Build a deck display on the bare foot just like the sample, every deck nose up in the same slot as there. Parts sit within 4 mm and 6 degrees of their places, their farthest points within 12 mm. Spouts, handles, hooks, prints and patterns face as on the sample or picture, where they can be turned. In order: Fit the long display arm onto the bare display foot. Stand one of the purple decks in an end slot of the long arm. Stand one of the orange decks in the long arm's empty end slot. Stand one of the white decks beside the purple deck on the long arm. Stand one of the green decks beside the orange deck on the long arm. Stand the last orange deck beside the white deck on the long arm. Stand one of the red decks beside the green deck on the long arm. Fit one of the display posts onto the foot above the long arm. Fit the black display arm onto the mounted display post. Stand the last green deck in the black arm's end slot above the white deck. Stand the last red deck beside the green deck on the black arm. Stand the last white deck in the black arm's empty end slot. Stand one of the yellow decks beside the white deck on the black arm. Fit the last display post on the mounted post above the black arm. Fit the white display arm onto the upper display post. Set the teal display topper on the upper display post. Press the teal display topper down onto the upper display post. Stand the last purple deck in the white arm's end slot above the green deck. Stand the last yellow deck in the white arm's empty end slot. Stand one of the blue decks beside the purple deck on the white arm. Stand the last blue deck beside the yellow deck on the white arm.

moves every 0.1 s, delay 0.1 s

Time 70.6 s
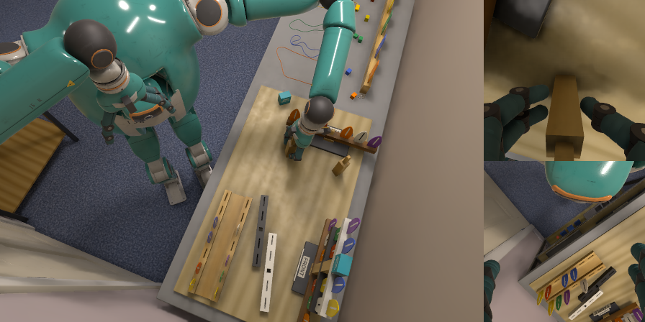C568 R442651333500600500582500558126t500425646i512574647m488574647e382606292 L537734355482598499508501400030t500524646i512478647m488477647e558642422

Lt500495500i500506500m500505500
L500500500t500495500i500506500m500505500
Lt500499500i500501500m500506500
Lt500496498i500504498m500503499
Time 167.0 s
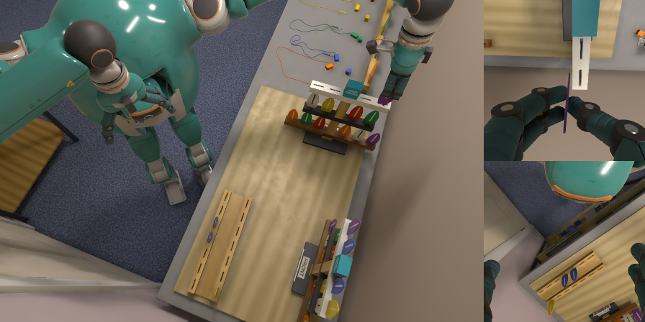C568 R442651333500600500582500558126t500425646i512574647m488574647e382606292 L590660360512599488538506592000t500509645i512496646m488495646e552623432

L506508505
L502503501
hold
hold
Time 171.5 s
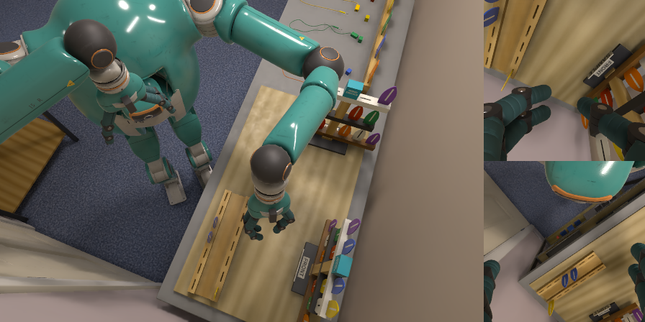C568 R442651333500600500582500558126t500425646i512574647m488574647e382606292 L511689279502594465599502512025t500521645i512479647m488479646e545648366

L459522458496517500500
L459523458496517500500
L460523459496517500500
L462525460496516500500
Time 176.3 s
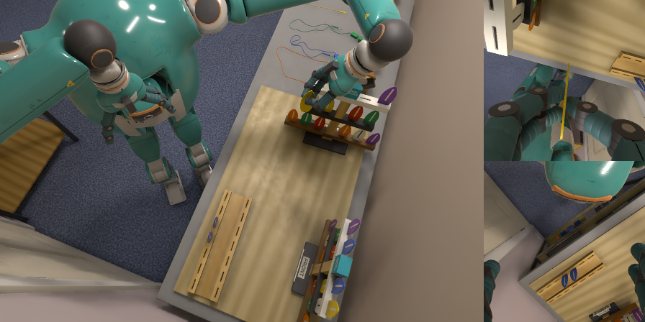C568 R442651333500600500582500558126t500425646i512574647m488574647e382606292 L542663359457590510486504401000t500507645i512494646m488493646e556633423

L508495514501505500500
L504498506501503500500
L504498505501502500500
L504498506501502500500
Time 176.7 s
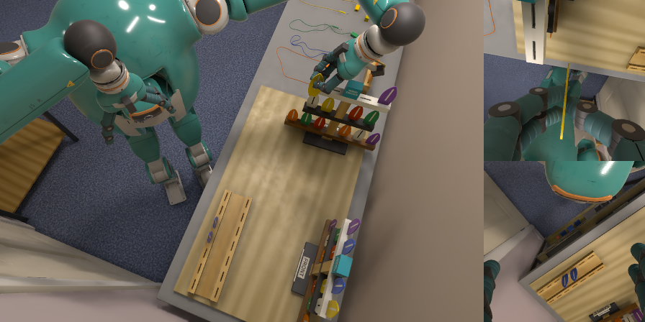C568 R442651333500600500582500557126t500425646i512574647m488574647e382606292 L545661366458589515477505403000t500507645i512494646m488493646e554628428

L503499507500502500500
L503499506500502500500
L503498505500502499500e497493504
L504498505500503499500e497492503
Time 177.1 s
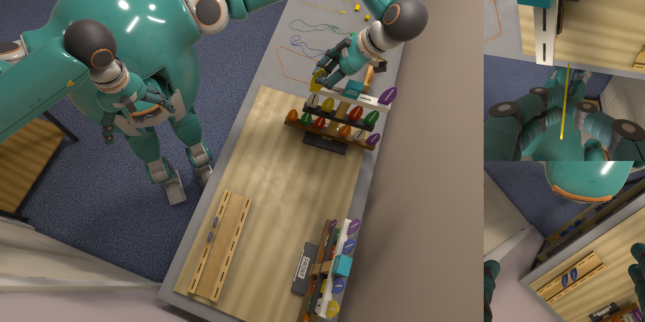C568 R442651333500600500582500558126t500425646i512574647m488574647e382606292 L547660369458589517474506404000t500507645i512494646m488493646e553627430

L504498506e497492504
L504498506500502500500e497492504
L504498506500502500500e497493503
L504499505500502500500e497494503
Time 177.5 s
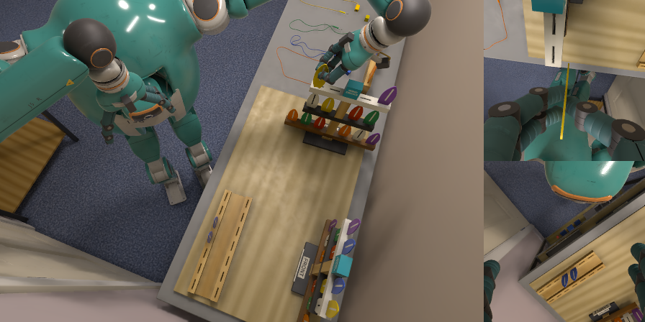C568 R442651333500600500582500558126t500425646i512574647m488574647e382606292 L549659372459590518470506405000t500507645i512494646m488493646e552623432

L503498506500502500500e497495504
L504501508500503500500e497497506
L505510510501503501500e497499506
L504510508501503500500
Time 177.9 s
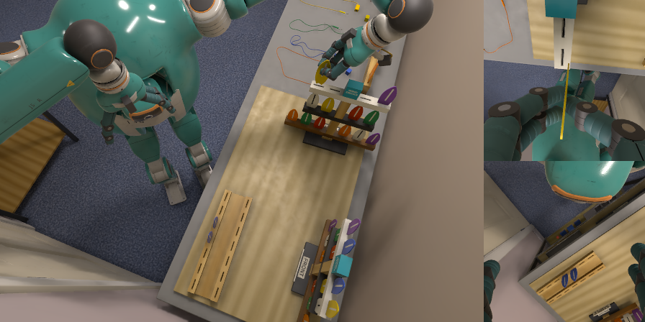C568 R442651333500600500582500558126t500425646i512574647m488574647e382606292 L550659375460589520467506406000t500507645i512494646m488493646e551621433

hold
L501501500500500500500
hold
L500500500
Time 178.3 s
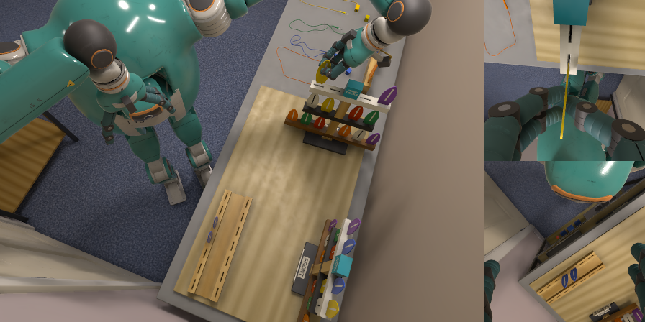C568 R442651333500600500582500558126t500425646i512574647m488574647e382606292 L551661377460589521465506407000t500507645i512494646m488493646e550621435

L500501500500499500500
L502502499500496500500
L502504499500495500500
L501505500
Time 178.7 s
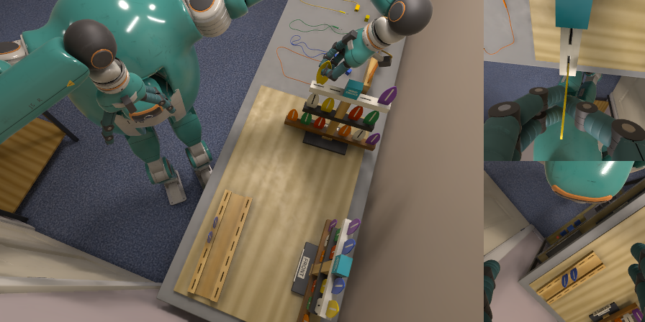C568 R442651333500600500582500558126t500425646i512574647m488574647e382606292 L552662376459589519468506405000t500507645i512494646m488493646e550621435

L500505500
L500505500i500511495m500507497
L500506500
L500506500
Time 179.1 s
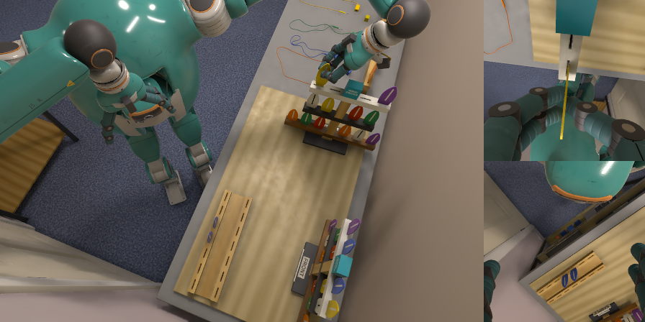C568 R442651333500600500582500558126t500425646i512574647m488574647e382606292 L552664376459589519470506405000t500507645i512494646m488493646e550621435

L500505500
L500505500
L500505500
hold
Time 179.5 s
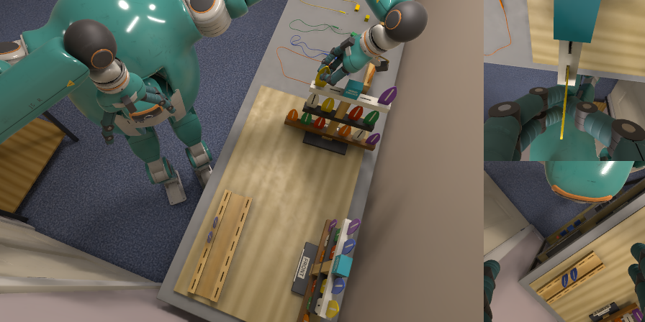C568 R442651333500600500582500558126t500425646i512574647m488574647e382606292 L552667376459589519469506405000t500507645i512494646m488493646e550621436

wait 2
Lt500494498i500506498m500504499
L500501500t500499500i500501500m500501500
Lt500501500i500499500m500499500
L500500500500500499500t500503499i500497499m500497499
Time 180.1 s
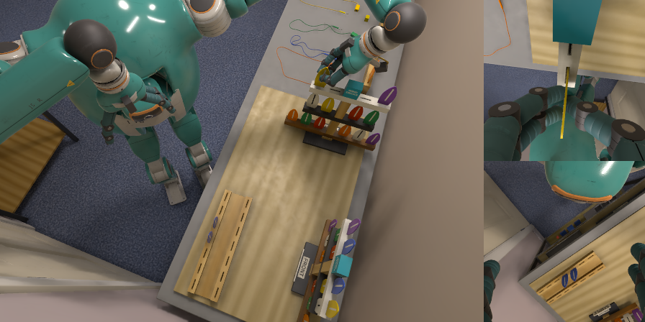C568 R442651333500600500582500558126t500425646i512574647m488574647e382606292 L552668376459589519469506405000t500509646i512493647m488492647e550621436

L500494500497500495500t500504499i500496499m500496499
L499488501494500491500t500508500i500491500m500492500
L498483502492501488500t500511500i500488500m500489500
L498480501491500487500
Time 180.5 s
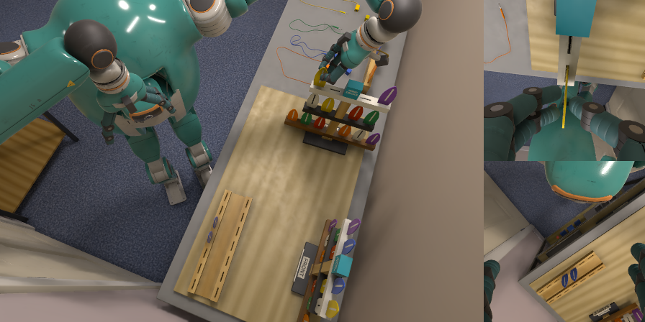C568 R442651333500600500582500558126t500425646i512574647m488574647e382606292 L552664376468594514470504405011t500515645i512487646m488486646e549620439

L496476498494499491500t500505500i500494500m500494500
L493475493498497496500
L482484479499489498500
L470495466499482497500
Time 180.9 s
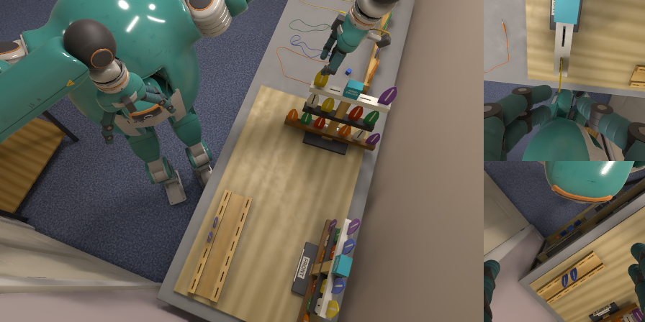C568 R442651333500600500582500558126t500425646i512574647m488574647e382606292 L549654374479598506474500403025t500521645i512480646m488479646e547619442

L463508460500478497500
L462518458500477497500
L462525459500477497500
L463528460500477497500e508505462
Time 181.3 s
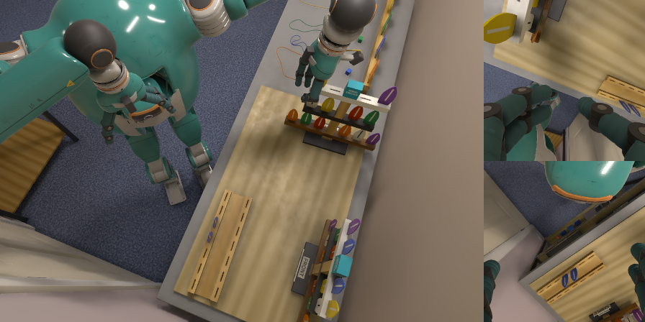C568 R442651333500600500582500558126t500425646i512574647m488574647e382606292 L534659356484599499506500400025t500522645i512480646m488479646e551621430

L463529460500477498500
L463529460500477498500
L463530460500477498500
L464530460500477498500
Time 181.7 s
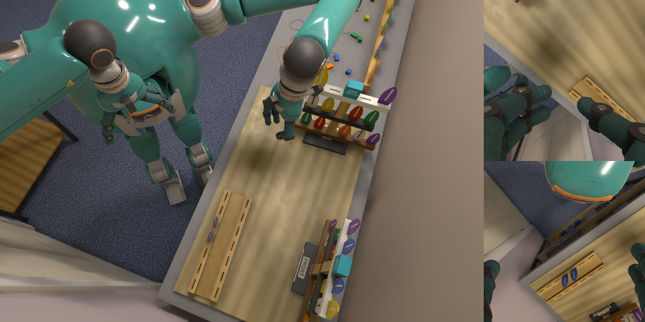C568 R442651333500600500582500558126t500425646i512574647m488574647e382606292 L517672338489599496539500408025t500522645i512480646m488479646e555624411

L464530461501477498500
L464531461501477498500
L463531460501477498500e482511444
L464531461501478498500e477511446
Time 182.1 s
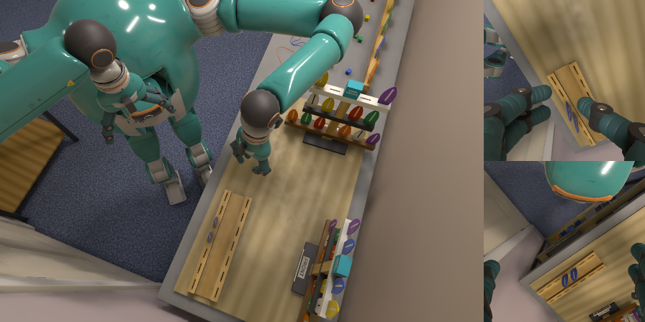C568 R442651333500600500582500558126t500425646i512574647m488574647e382606292 L501686320494600495568500427025t500522645i512479646m488479646e552630385

L464531461501478498500e472514447
L464532462502478499500e468517450
L465534463502479499500e465518455
L469536466502481499500
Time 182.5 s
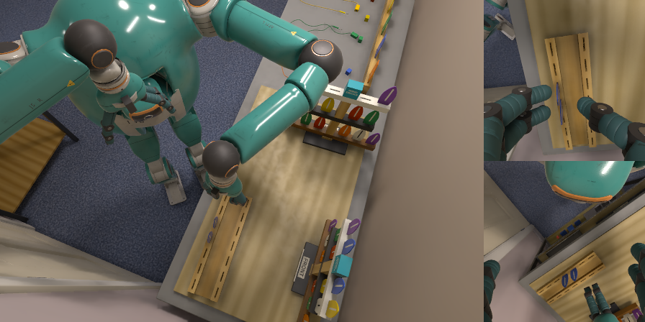C568 R442651333500600500582500558126t500425646i512574647m488574647e382606292 L486700303498600497588500453025t500522645i512479646m488479646e540636361

L480536478502487499500
L492533491501494499500
L499519497
L501506500500500500500
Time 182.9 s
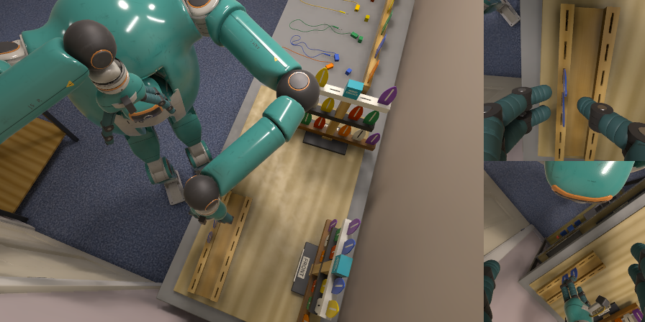C568 R442651333500600500582500558126t500425646i512574647m488574647e382606292 L478715295501600500595499468025t500522645i512479646m488479646e529645349

hold
hold
L499511500500500501500t500497500i500504500m500503500
L499522499t500496500
L499526499500501501500t500496500i500505500m500504500
